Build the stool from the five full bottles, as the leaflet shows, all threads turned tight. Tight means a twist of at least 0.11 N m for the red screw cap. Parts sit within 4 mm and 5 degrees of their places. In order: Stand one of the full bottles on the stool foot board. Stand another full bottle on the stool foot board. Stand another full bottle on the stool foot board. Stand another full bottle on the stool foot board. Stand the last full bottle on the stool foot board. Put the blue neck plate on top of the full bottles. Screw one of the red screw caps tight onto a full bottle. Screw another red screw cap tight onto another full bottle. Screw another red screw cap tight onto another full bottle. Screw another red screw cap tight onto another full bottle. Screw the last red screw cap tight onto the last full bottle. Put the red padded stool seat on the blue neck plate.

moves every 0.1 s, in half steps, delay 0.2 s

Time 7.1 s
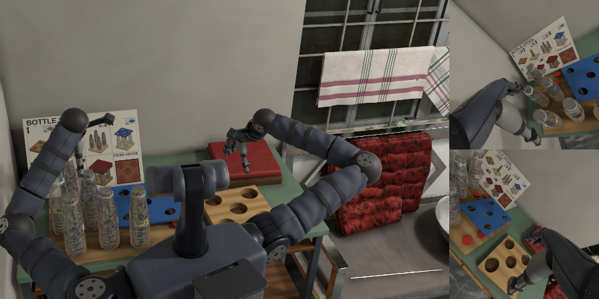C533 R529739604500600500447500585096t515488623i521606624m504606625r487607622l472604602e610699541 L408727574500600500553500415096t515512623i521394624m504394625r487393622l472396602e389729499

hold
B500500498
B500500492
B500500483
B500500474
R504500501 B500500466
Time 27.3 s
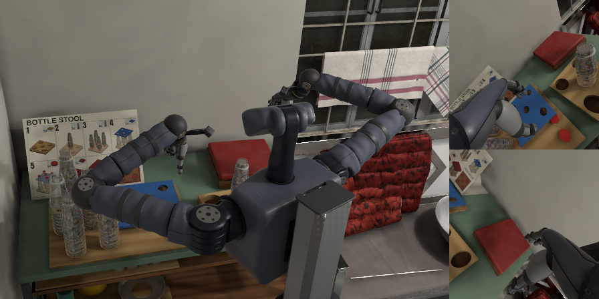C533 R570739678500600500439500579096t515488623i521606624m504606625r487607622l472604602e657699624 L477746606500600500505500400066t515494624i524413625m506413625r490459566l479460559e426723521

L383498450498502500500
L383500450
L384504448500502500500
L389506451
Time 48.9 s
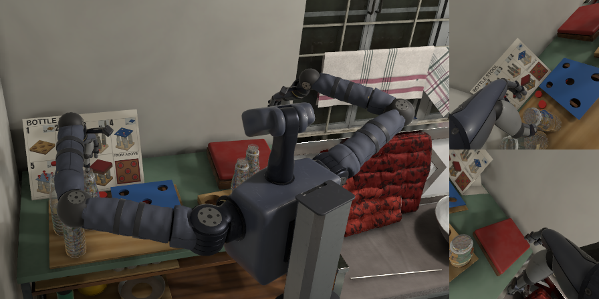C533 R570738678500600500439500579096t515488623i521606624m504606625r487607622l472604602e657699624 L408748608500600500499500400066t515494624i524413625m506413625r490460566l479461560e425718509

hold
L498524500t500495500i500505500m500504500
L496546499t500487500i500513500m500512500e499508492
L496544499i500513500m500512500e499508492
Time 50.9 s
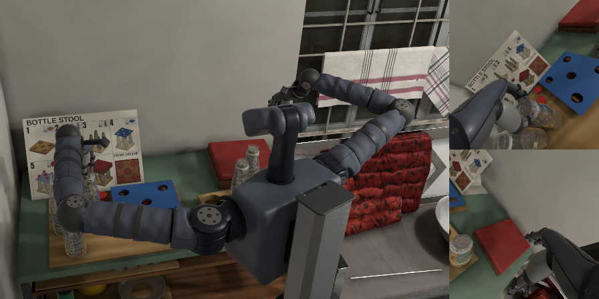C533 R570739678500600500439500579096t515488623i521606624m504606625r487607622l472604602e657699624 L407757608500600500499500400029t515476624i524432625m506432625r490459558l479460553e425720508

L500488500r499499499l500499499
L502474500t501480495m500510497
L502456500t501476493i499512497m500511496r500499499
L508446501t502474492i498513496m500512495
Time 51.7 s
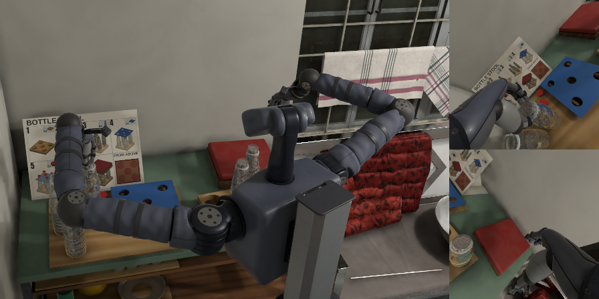C533 R570738678500600500439500579096t515488623i521606624m504606625r487607622l472604602e657699624 L413746609500600500499500400029t515477624i523433625m505433625r490457556l478459551e426716510

L604498534
L600498533
L600498533
L601500535e510478545
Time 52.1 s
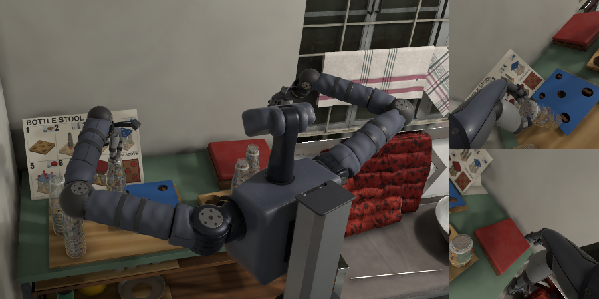C533 R570739678500600500439500579096t515488623i521606624m504606625r487607622l472604602e657699624 L435745617500600500499500400029t515477624i523433625m505433625r490457556l478459551e427712516

L601498535e513474549
L602498533e516478556
L602498533e521478561
L599498535e525476564
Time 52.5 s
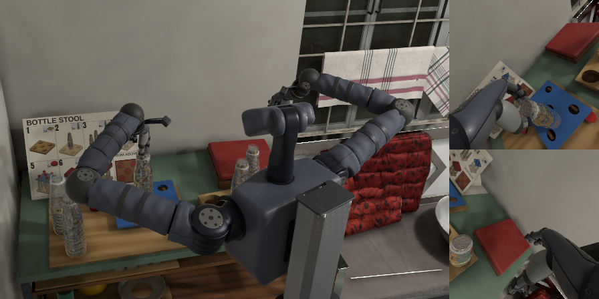C533 R570739678500600500439500579096t515488623i521606624m504606625r487607622l472604602e657699624 L457745624500600500500500400029t515477624i523433625m505433625r490457556l478459551e430707527

L599498535e530476567
L602500533e536476568
L602500533t501474492i499513497m500511496e542478571
L600498533e546478570
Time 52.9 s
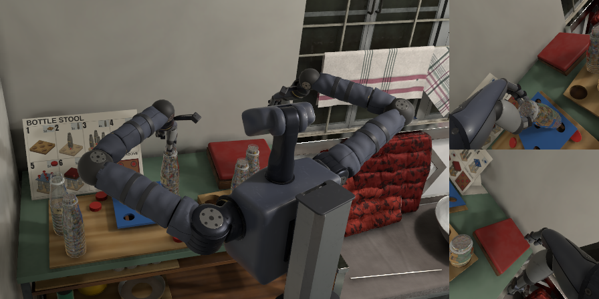C533 R570739678500600500439500579096t515488623i521606624m504606625r487607622l472604602e657699624 L480745631500600500499500400029t515477624i523433625m505433625r490457556l478459551e437702541

L600500533
L596504532t501476493
L578510527
L556516518t502478494i498511497m500510497
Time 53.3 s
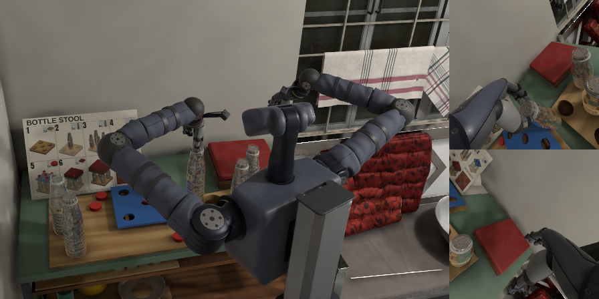C533 R570739678500600500439500579096t515488623i521606624m504606625r487607622l472604602e657699624 L502746638500600500499500400029t514477624i524433625m505432625r490457556l478459551e448698556

L527514507t502479494i498510497
L506504501
Lt502480495m500510496
hold
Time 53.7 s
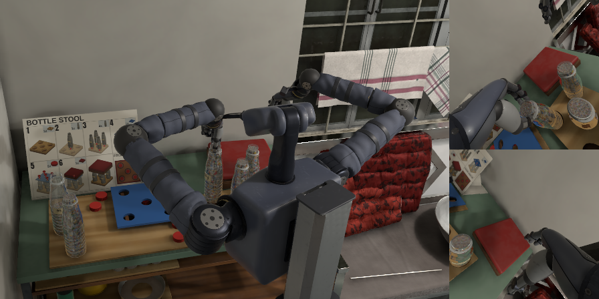C533 R570739678500600500439500579096t515488623i521606624m504606625r487607622l472604602e657699624 L512749642500600500500500400029t514477624i524433625m505432625r490457556l478459551e452699562

L502500500
L502504502
L499510504t502478494
L500516502e502502502
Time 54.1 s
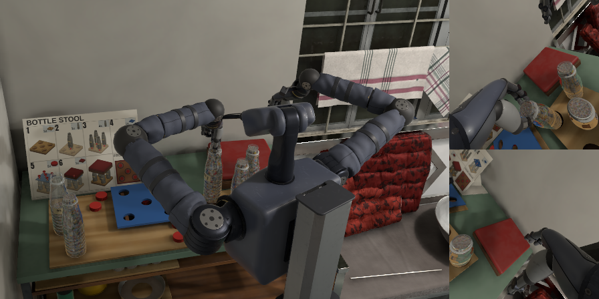C533 R570739678500600500439500579096t515488623i521606624m504606625r487607622l472604602e657699624 L512749642500600500499500400029t514477624i524433625m505433625r490457556l478459551e452699562

L500520500t502477494i499511497e502502502
L500522498
L500524498m500510496
L500520498
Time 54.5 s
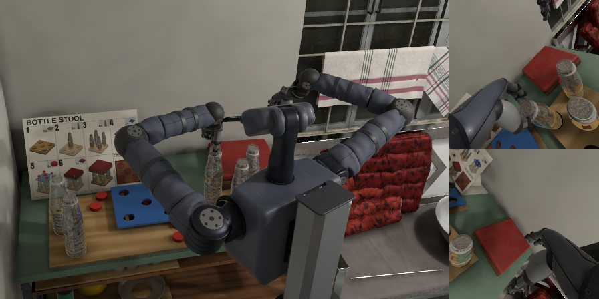C533 R570739678500600500439500579096t515488623i521606624m504606625r487607622l472604602e657699624 L512753643500600500499500400029t514477624i524433625m506432625r490457556l478459551e452700563

L500514498
L500506498
hold
hold
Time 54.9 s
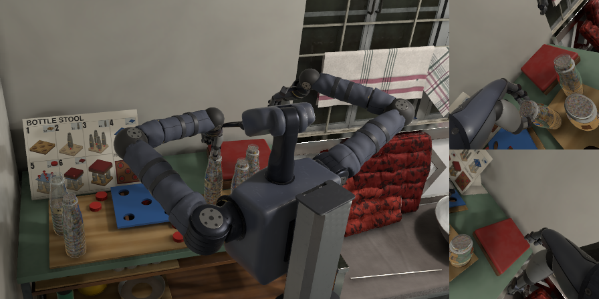C533 R570738678500600500439500579096t515488623i521606624m504606625r487607622l472604602e657699624 L512757642500600500499500400029t514477624i524433625m506432625r490457556l478459551e452702563

hold
Lt501489498i499505499m500505499
L500500500t501500500i500501500m500501500
L500498500t500501500i500498500m500499500
L500492500t500502500i500497500m500497500
L498468498t500503500i500496500m500496500
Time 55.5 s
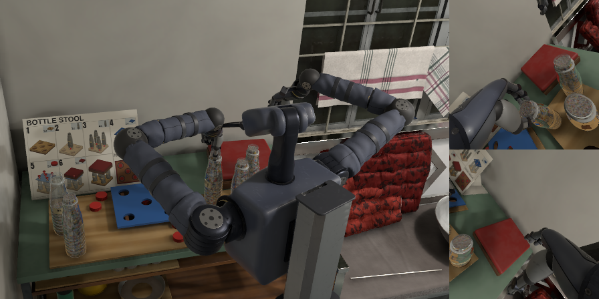C533 R570739678500600500439500579096t515488623i521606624m504606625r487607622l472604602e657699624 L512757642500600500499500400032t514479624i524433626m506432625r490457556l478459551e452702563

L491448492500496500500t500507500i500491500m500492500r500501502l500501501
L456456472500484500500t501514500i500484500m500485500r500503503l501503503e481470462
L420472449500472500500i499485500m500486500r500502506l500502505e459474435
L398486434500466500500i499491500r500501504e450486421
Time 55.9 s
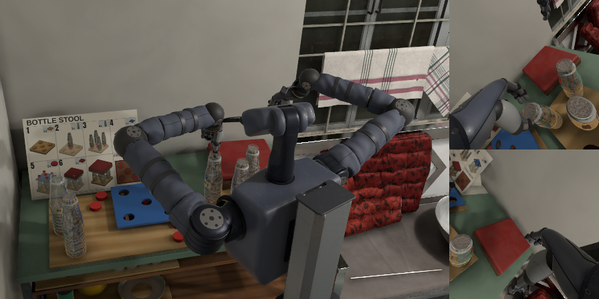C533 R570739678500600500439500579096t515488623i521606624m504606625r487607622l472604602e657699624 L511749641500600500502500400044t514484624i525425626m506425625r490458557l478459552e450697559

L393496431500466500500t500502500m501496500r500500503l500500502e450496418
L392498433498466500500r500500502l500499503e455500416
L394500434498464502500r500500502e459504415
L396498434498464502500r500500502l501500502e465506414
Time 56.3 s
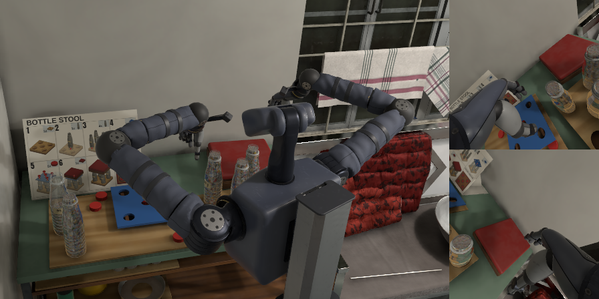C533 R570738678500600500439500579096t515488623i521606624m504606625r487607622l472604602e657699624 L488747627500600501527501404066t515494624i524413626m506413625r490460562l478461556e439696541

L395498432498466500500r500500502l501500501e469510413
L393498431500466500500r500500502e475514414
L392500433500464502500l500500501e481516417
L394500434498464502500e484520420
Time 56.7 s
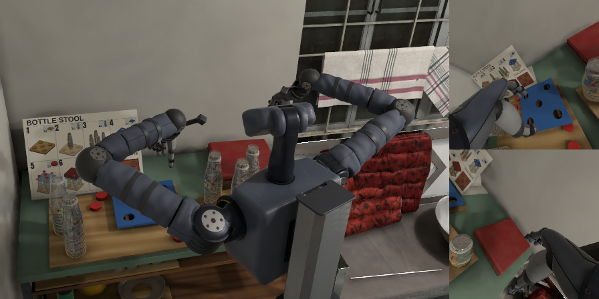C533 R570738678500600500439500579096t515488623i521606624m504606625r487607622l472604602e657699624 L465746613500600500552500414066t515494625i524413626m507412625r490460565l479460559e432698521

L396498434498466500500e490520423
L396498434500466500500e493522426
L394498434500464502500e496524432
L394498434500464502500e499526439
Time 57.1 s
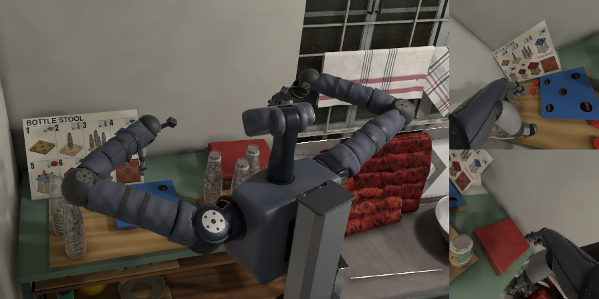C533 R570739678500600500439500579096t515488623i521606624m504606625r487607622l472604602e657699624 L442746599501600500572500431066t515494625i524413626m507412625r490460566l478461559e429703504

L394500434500466500500e502524443
L394502434498466500500e503524450
L400506437498466502500e503522460
L420512449500472502500e504518470
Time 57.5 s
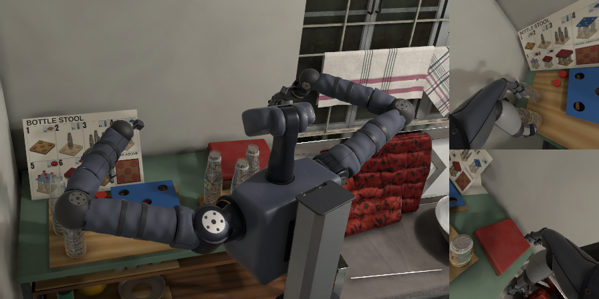C533 R570738678500600500439500579096t515488623i521606624m504606625r487607622l472604602e657699624 L418746584501600501588500453066t515494625i524413626m507412625r490460566l478461559e429709491

L444514463500480502500e503510482
L471508482500490502500
hold
L500500500
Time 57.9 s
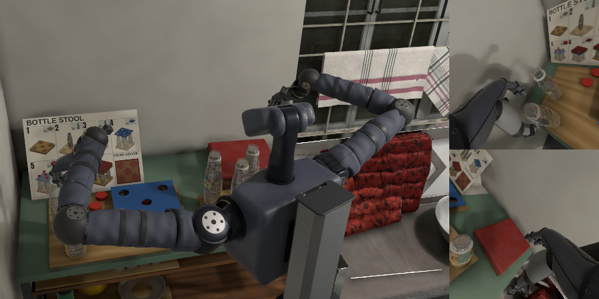C533 R570738678500600500439500579096t515488623i521606624m504606625r487607622l472604602e657699624 L402748574500600500595500470066t515494625i524413626m507412625r490460566l478461560e430712486

hold
L500504500t500496500i500503500m500504500
L498524498t500489500i500511500m500512500
L496544497t500489500m500512500
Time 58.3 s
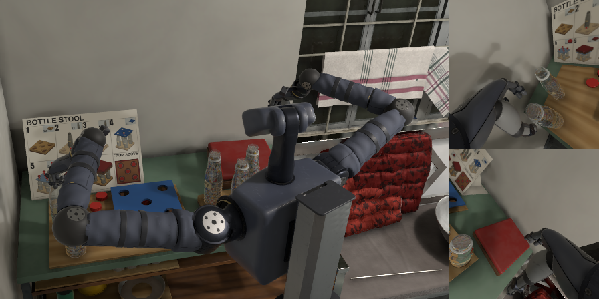C533 R570739678500600500439500579096t515488623i521606624m504606625r487607622l472604602e657699624 L402748574500600500595500470066t515494625i524413626m507413625r490460566l478461559e430712486

L496542497t500489500i500511500m500512500
L498528498t500490500i500512500m500511500
L500514498t500490500i500506500m500506500
Lt500497500i500506500m500505500
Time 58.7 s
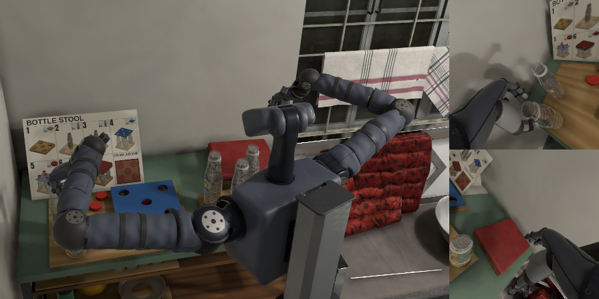C533 R570739678500600500439500579096t515488623i521606624m504606625r487607622l472604602e657699624 L401756573500600500595500470039t515481625i524426626m507427626r490460566l478461560e429715485

L500502500t501493498i500505498m500504498
Lt502477493i499513496m499512495r500499498l501500498
Lt504464486i498517494m499517492r500500497
Lt504466488m499515494r500500497l501500497
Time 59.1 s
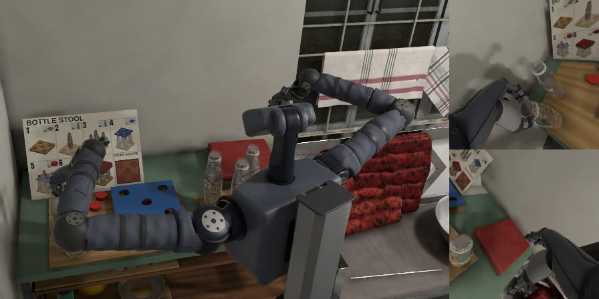C533 R570739678500600500439500579096t515488623i521606624m504606625r487607622l472604602e657699624 L401757573500600500595500470031t515478625i524432625m507432625r490460566l478461559e429715485

Li497517495m499516494r500500497
Lt504468489r500500497l500500498
Lt503471490i497516496m500515495r500500497l500500498
Lt503473491i498515496m500513495r500500497l500500498
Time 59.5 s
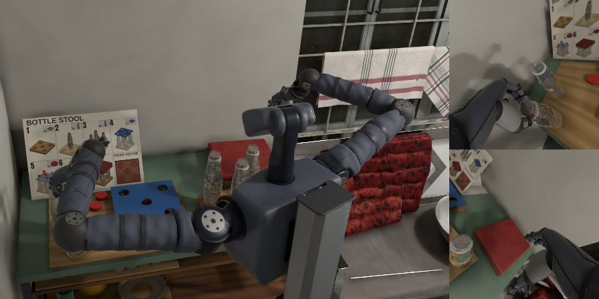C533 R570739678500600500439500579096t515488623i521606624m504606625r487607622l472604602e657699624 L401757573500600500595500470029t515476624i524432625m505433625r490460562l479460556e429715485

Lt502476493i498513497m500512496l500499498
Lt502479494i498512497m500510496r500499497l500499498
Lt501481495i498511497m501509497l500499498
Lt501482495i499510497l500499498
